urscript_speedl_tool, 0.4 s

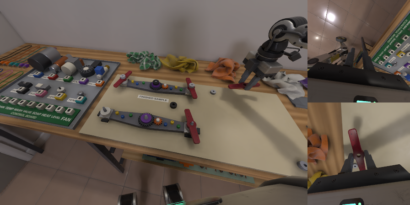R 393 332 389, 0 100 0, 11 0 -99, 33. L -467 254 107, 0 100 0, -7 0 100, 24. Base. Head -10 49. Camera 1268, 0 76 65, 100 0 0

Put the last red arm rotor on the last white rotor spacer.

speedl(in_tool([-0.235, 0.013, -0.002, -0.01, 0.00, -0.40]), a=5) # right
rq_move(202) # right
speedl(in_tool([0.000, 0.000, 0.000, 0.00, 0.00, 0.00]), a=5) # left
rq_move(199) # left
set_base([0.000, 0.000, 0.000])
set_head([0.00, 0.00])
